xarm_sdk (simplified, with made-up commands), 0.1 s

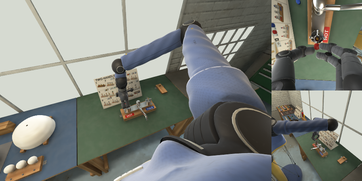R 606 -269 155, 1 1 -100, -98 21 -1, 7, tips 0 -17 159, 15 16 161, -15 9 158. Base. Camera 122 -55 849, 58 -40 -71, -57 -82 0
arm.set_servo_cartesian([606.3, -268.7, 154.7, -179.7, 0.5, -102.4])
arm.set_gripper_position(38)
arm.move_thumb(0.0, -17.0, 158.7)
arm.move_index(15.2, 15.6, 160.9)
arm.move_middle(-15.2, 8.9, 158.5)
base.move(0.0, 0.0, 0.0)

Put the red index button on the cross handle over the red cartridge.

arm.set_servo_cartesian([605.9, -269.7, 152.9, -179.8, 0.3, -102.4])
arm.set_gripper_position(0)
arm.move_thumb(0.0, -12.9, 156.5)
arm.move_index(15.2, 10.1, 158.2)
arm.move_middle(-15.2, 8.1, 157.9)
